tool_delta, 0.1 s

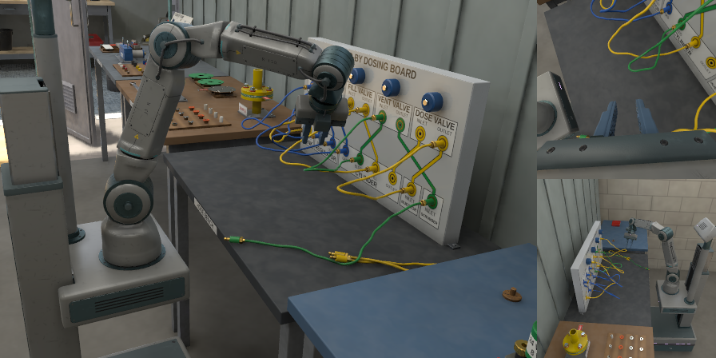R 122 361 1169, -7 83 56, 100 4 6, 28. Base. Camera 604, 2 37 93, 100 -4 0

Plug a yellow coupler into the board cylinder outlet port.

R457498497513497484500 B500500500
